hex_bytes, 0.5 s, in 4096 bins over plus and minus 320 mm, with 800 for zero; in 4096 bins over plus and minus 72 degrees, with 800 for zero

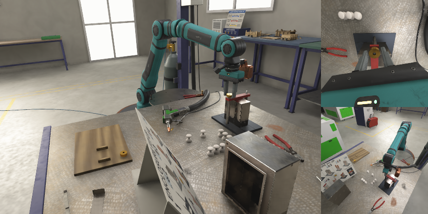R 322 385 992, 0 100 0, -58 0 81, 37. Camera 562, -2 40 91, 100 5 0

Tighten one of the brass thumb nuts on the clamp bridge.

7FD8058008017FD18BA9F
